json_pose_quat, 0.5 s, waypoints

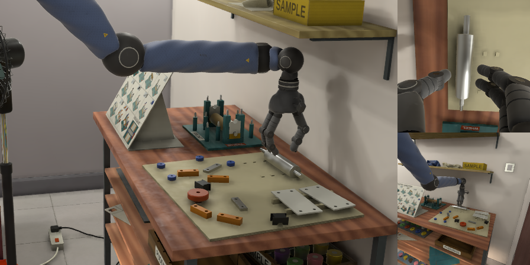R 720 -832 843, 0 0 -100, -81 59 0, 49, tips 0 -37 177, 15 35 178, -15 35 178. Base. Camera -1007 -1558 1464, 82 49 -30, 52 -85 4
{"arm": {"position": [0.720, -0.832, 0.843], "rotation": [0.002, 0.452, -0.892, -0.001], "gripper": 0.049, "thumb": [0.000, -0.037, 0.177], "index": [0.015, 0.035, 0.178], "middle": [-0.015, 0.035, 0.178]}, "base": [0.000, 0.000, 0.000]}

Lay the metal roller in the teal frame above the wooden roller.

{"arm": {"position": [0.724, -0.835, 0.801], "rotation": [0.002, 0.453, -0.892, -0.001], "gripper": 0.050, "middle": [-0.015, 0.036, 0.178]}}
